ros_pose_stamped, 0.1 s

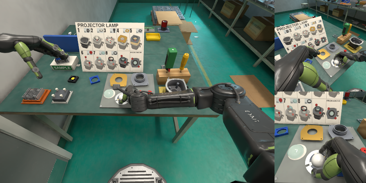R 493 75 19, 17 54 -82, 95 -30 0, 34, tips 15 13 124, 15 81 126, 6 44 74, -10 40 67, -21 39 60. L 440 293 287, -21 -54 -82, -93 36 1, 96, tips 15 12 123, 21 -106 124, 4 -106 125, -13 -107 122, -28 -104 102. Base. Head -1 51. Camera 99 1 553, 63 -1 -78, -2 -100 0
right_pose: {position: {x: 0.4934, y: 0.0751, z: 0.0186}, orientation: {x: -0.770, y: -0.564, z: -0.241, w: 0.176}}
right_gripper: {position: 0.0343}
right_thumb: {thumb_x: 0.0153, thumb_y: 0.0128, thumb_z: 0.1244}
right_index: {index_x: 0.0153, index_y: 0.0807, index_z: 0.1255}
right_middle: {middle_x: 0.0060, middle_y: 0.0436, middle_z: 0.0740}
right_ring: {ring_x: -0.0099, ring_y: 0.0401, ring_z: 0.0665}
right_little: {little_x: -0.0209, little_y: 0.0386, little_z: 0.0598}
left_pose: {position: {x: 0.4402, y: 0.2929, z: 0.2873}, orientation: {x: 0.540, y: -0.786, z: 0.168, w: 0.252}}
left_gripper: {position: 0.0960}
left_thumb: {thumb_x: 0.0150, thumb_y: 0.0120, thumb_z: 0.1231}
left_index: {index_x: 0.0211, index_y: -0.1057, index_z: 0.1242}
left_middle: {middle_x: 0.0040, middle_y: -0.1062, middle_z: 0.1253}
left_ring: {ring_x: -0.0126, ring_y: -0.1069, ring_z: 0.1215}
left_little: {little_x: -0.0281, little_y: -0.1044, little_z: 0.1022}
base: {forward: 0.0000, left: 0.0000, turn_left: 0.000}
head: {pan: -0.015, tilt: 0.887}

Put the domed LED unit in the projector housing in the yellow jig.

right_pose: {position: {x: 0.4933, y: 0.0751, z: 0.0187}, orientation: {x: -0.770, y: -0.564, z: -0.241, w: 0.176}}
right_gripper: {position: 0.0291}
right_thumb: {thumb_x: 0.0153, thumb_y: 0.0151, thumb_z: 0.1244}
right_index: {index_x: 0.0153, index_y: 0.0755, index_z: 0.1255}
right_middle: {middle_x: 0.0060, middle_y: 0.0436, middle_z: 0.0739}
right_ring: {ring_x: -0.0100, ring_y: 0.0402, ring_z: 0.0667}
right_little: {little_x: -0.0205, little_y: 0.0386, little_z: 0.0597}
left_pose: {position: {x: 0.4402, y: 0.2929, z: 0.2873}, orientation: {x: 0.540, y: -0.786, z: 0.168, w: 0.251}}
base: {forward: 0.0001, left: 0.0001, turn_left: 0.000}
